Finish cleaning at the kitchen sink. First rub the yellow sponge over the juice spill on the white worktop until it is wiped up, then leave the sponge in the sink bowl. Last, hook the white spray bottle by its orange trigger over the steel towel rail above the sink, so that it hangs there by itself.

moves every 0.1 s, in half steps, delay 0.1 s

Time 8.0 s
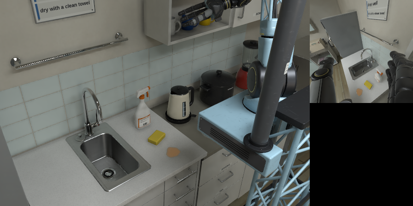C533 R540611597409536479486522597152t500408676i530590678m500590678r470590678e603511523

hold
R498506498499500496500t500503500i500497500m500497500r500497500
R495518497497502492500t500507500i500493500m500493500r500493500
R491534495496504487500t500510500i500490500m500490500r500490500
R487550494492506479500t500510499i500490499m500490499r500490499
R483564493491508471500t500509499i500490499m500490499r500490499
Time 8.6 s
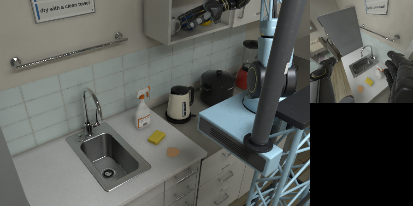C533 R539618596413544479491527596139t500418676i530579678m500579678r470579678e602511523

R480574489491508467500t500508500i500496500m500496500r500496500
R478582489492508465500t500507500i500496500m500496500r500496500
R478586489494510464500t500500501
R478588489496510464500t500506502i500492501m500492501r500492501
R475592486498510462500t500498499i500498500m500498500r500498500
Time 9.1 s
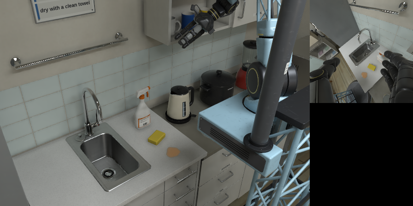C533 R533641593428567481508534594124t500424677i530572678m500572678r470572678e595512526

R473596486498510464500t500502499i500499500m500499500r500499500
R474596488500508464500t500503500i500498500m500498500r500498500
R474598488504508465500t500513502i500493501m500493501r500493501
R473598486507508466500t500501500i500501500m500501500r500501500
R475600484507508470500
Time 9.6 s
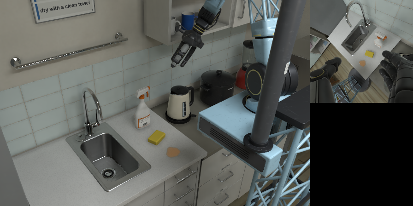C533 R527665591449585485524530592112t500431678i530567679m500567679r470567679e586515531

R475600486510508472500t500495498i500504499m500504499r500504499
R476600488510508474500
R473600486512508476500
R473602484513508480500
R475602484514508484500
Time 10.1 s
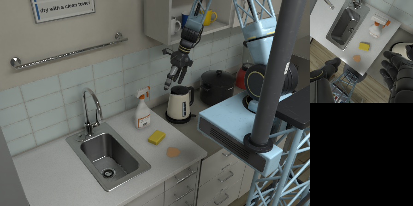C533 R521693587470595495536516592120t500427676i530570678m500570678r470570678e569524540

R477602485514508486500
R477600485516508487500
R475602484517508491500
R477602483515508495500
R480600487514510500500e526596609
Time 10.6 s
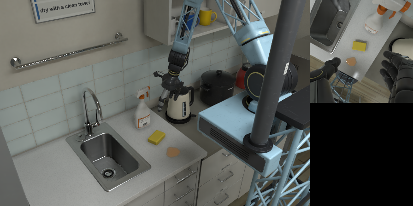C533 R514721583481598509544500590120t500427676i530570678m500570678r470570678e555540554

R480596489513510504500e516604599
R478592487511510506500e510604586
R477584485509510507500
R484568490509508507500
R491548495507506507500
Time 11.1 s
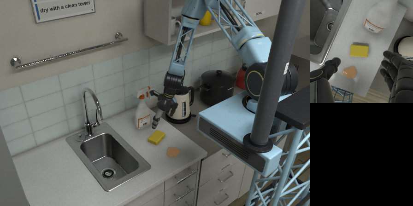C533 R509747580480596522552492585120t500427676i530570678m500570678r470570678e556571579

R495530497
R497516496
R500506498500502502500
R500502500
hold
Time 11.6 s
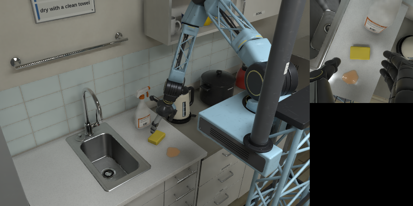C533 R508751580479595524554492584120t500427676i530570678m500570678r470570678e558577583

hold
hold
R498512500t500502500i500498500m500498500r500498500
R494528503
R487548506
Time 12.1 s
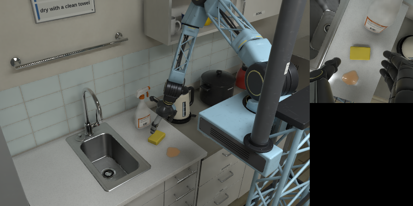C533 R507754580479595523554492584117t500429676i530569678m500569678r470569678e557580585

R482562511t500502500i500498500m500498500r500498500
R484570511t500501500
R484568513t500504501i500497501m500497501r500497501
R486558512t500502500i500498500m500498500r500498500
R489546510
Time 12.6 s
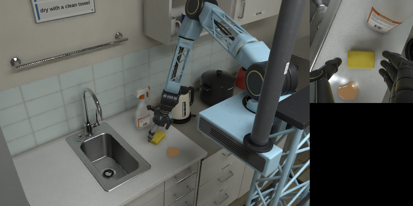C533 R503772583479595523554492584112t500431676i530567678m500567678r470567678e552597589

R491536508t500504500i500497500m500497500r500497500
R493528507t500501500
R497516505t500504500i500495500m500495500r500495500
Rt500507500i500492500m500492500r500492500
Rt500510500i500490500m500490500r500490500
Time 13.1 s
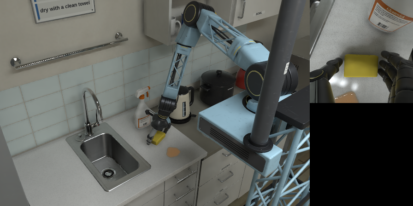C533 R501778585479595523554492584103t500435676i530561678m500561678r470561678e551604589

Rt500509500i500489500m500489500r500489500
Rt500508500i500495500m500495500r500495500
Rt500507500i500496500m500495500r500495500
Rt500499500i500499500m500498500r500498500
Rt500502500i500496500m500496500r500496500
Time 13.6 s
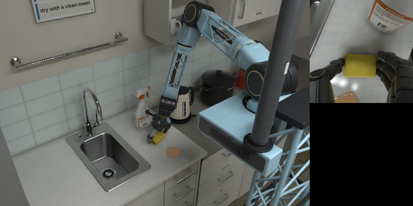C533 R501778585478595524554492584088t500442676i530552678m500554678r470554678e551604590

Rt500506500i500494500m500493500r500493500
hold
R502488498t500508500i500495500m500493500r500493500
R507476493t500508500i500496500m500493500r500493500
R520474476i500496500
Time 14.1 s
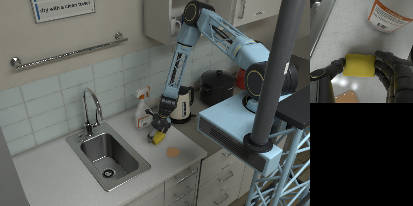C533 R501776585478595524554492584081t500445676i530546678m500549678r470550678e551603589

R532482460t500505500
R532492460
R526498471t500503500
R514500486t500502500
Rt500501500
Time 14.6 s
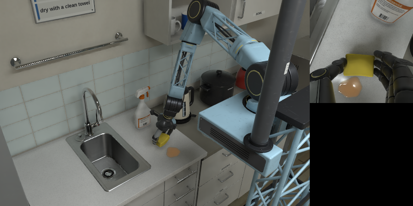C533 R509773576478595524554492584077t500447676i530543678m500546678r470547678e556600591

R500500500
Rt500501500
R502500498t500501500i500501500m500498500
R506504485
R511508470500498498500
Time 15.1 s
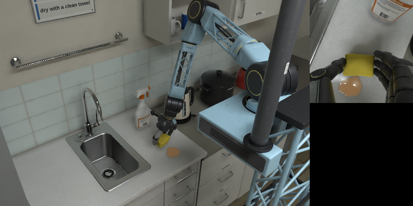C533 R509773575478595524554492584078t500445676i530543678m500546678r470547678e556601591

R516512451499498496500e494522503
R522516436497498496500r500498500e492528503
R527518431498498498500e492534503
R530516434498498498500e494534503
R532510446500498498500e503532506
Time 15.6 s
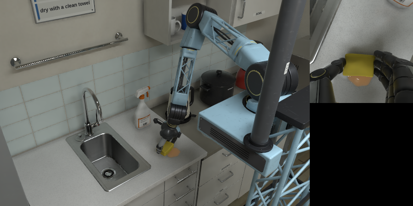C533 R515777559480596522552491585079t500444676i530543678m500547679r470547679e554608592

R535506456
R542504469
R546502482
R548502498
R545502515
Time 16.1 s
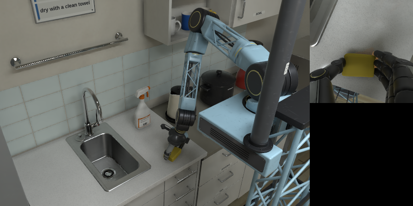C533 R526778552481596522552491585080t500444676i530543678m500547679r470547679e560613595

R530502534
R511500545
R489500546
R472500539
R458500527
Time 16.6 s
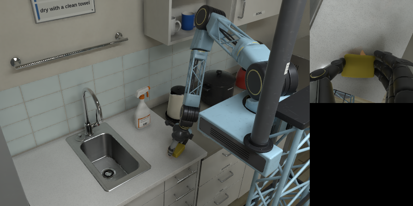C533 R528778562481596522552491585080t500444676i530543678m500547679r470547679e564609596

R451500512
R454500493
R461500474
R479500461
R498502454
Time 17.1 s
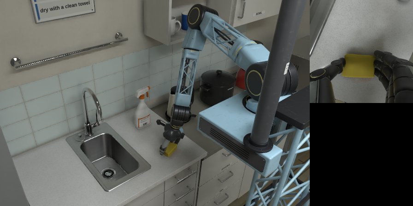C533 R517778559481596522552491585080t500444676i530543678m500547679r470548679e555609592

R520502458
R535500466
R545500480
R550500494
R543502517
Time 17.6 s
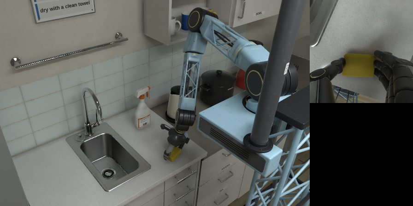C533 R526778552481596522552491585080t500444676i530543678m500547679r470548679e559613594

R532502533
R511500543
R491500546
R474500539
R460498529
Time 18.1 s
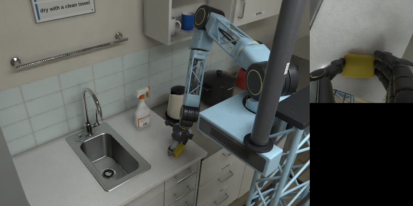C533 R528778562481596522552491585080t500444676i530543678m500547679r470548679e563609595

R450488514
R439478500500502500500
R431468487498508500500e451468474
R421466478498516502500
R421476474496526503500
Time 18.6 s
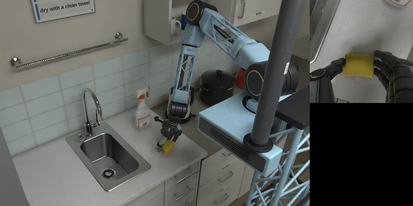C533 R511772562481596522557493582080t500444676i530543678m500547679r470548679e551602589

R422488472494534503500
R424494472495536505500
R426494472495536505500
R426494472495536505500
R424496472495538505500
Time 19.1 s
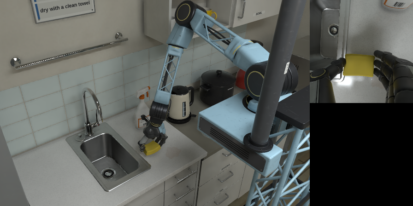C533 R490770554485596523581499559080t500444676i530543678m500547679r470548679e539603583

R424496472495538505500e467522483
R427496474495536505500e471524486
R427494474495536505500
R425496474495536505500
R424496470495536505500
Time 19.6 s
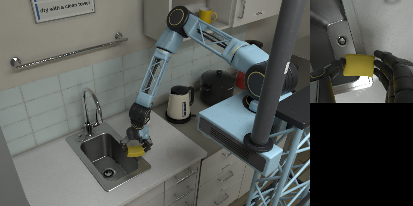C533 R470769547489597522596505527080t500444676i530543678m500547679r470548679e529609578

R425496474495536505500
R424494472495536505500
R427494474495536505500
R431496475495534505500
R440496477495530505500
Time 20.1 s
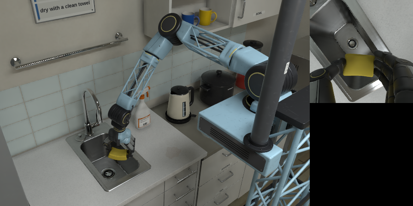C533 R450768540493598520599509492080t500444676i530543678m500547679r470548679e520616571

R455496483497524505500
R470498489499516504500
R485500494
hold
hold
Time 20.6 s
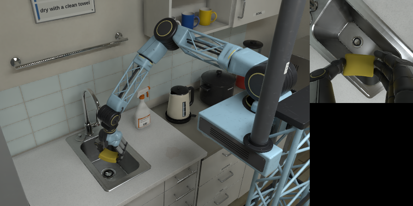C533 R443767537493598520597511480080t500444676i530543678m500547679r470547679e517619569

R502498500500500500500
R500498500
hold
R500502500
R500512502
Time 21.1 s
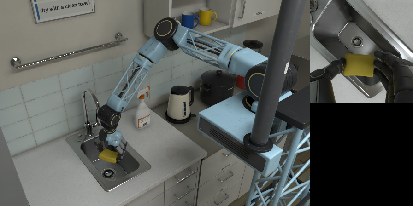C533 R443767537493598520597511480080t500444676i530543678m500547679r470547679e517619569

R500528502e500526502
R500548502
R499566504
R499580504
R499592504
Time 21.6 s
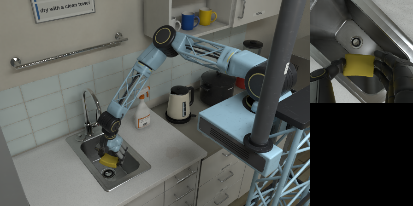C533 R443782538494598520597510480080t500444676i530543678m500547679r470547679e515630567

R499596504
R499598506
R499594506
R499588504
R501576504
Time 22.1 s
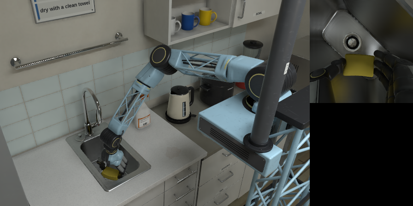C533 R442807539494598520597510480080t500444676i530543678m500547679r470547679e512651561

R500560502t500502500
R500542502t500499500i500505500m500503500r500502500
R498530502t500493500i500515500m500512500r500511500
R500516502t500489500i500521500m500518500r500517500
Rt500490500i500517500m500516499r500515499
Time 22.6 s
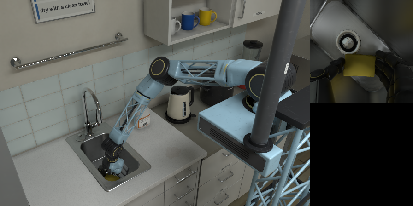C533 R442818540493598520597511480096t500438676i530556679m500557679r470557679e512660558

Rr500510499
Rm500504499r500504499
R500500500t500499500m500501500r500501500
R500498500
R500484498
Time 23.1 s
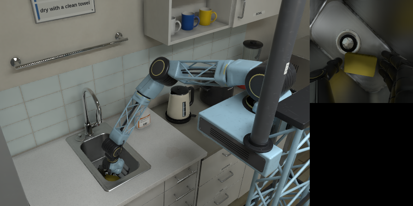C533 R442818540493598520597511480111t500433676i530565678m500566678r470566678e512660558

R502464498t500503500i500499500m500498500r500498500
R502438498t500507500i500496500m500494500r500494500
R503418493t500510500i500492500m500491500r500491500
R504402489t500510500i500489500m500489500r500489500e509424529
R508392487i500489500m500489500r500489500
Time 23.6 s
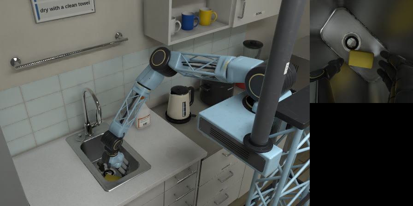C533 R442804539493598520597512480097t500439676i530560678m500560678r470559678e512650562

R510388486t500505500i500489500m500489500r500489500
R510388484t500505500i500489500m500488500r500489500
R508390485t500506500i500488500m500488500r500488500
R511390490499502496500t500508500i500488500m500488500r500489500
R516390497499506496500t500509500i500495500m500495500r500495500
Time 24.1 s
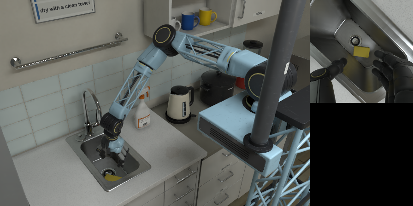C533 R445771535493598520597511479069t500448676i530541678m500541678r470541678e516621568

R524392510499508496500t500511500i500495500m500496500r500495500e536416522
R532398523499512496500t500502500i500499500m500499500r500499500
R540402536501516494500t500502500i500496500m500496500r500496500
R544408545501520494500t500502500i500499500m500499500r500499500
R547414551501522494500t500505500m500499500
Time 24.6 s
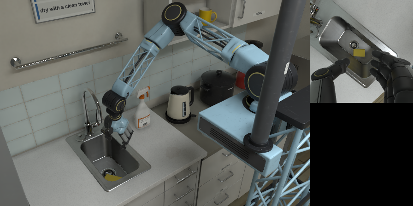C533 R454744542498598521594509468058t500455676i530536678m500536678r470536678e528599574

R548416555501522494500t500506500
R548414555501522494500t500502500i500499500m500499500r500499500e562436518
R546416557501522494500t500504499i500498500m500498500r500497500
R547418561501522494500t500502500i500500499m500501500r500500499
R544422570501522492500i500501500m500501500r500501500
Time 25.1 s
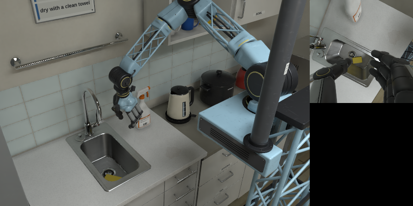C533 R467721557506597522586506450051t500461676i530535678m500535678r470535678e545580578

R539428577501524492500
R532438586501524494500
R527446593503524493500
R520458600503522493500e536490512
R513468605501522494500e527506516
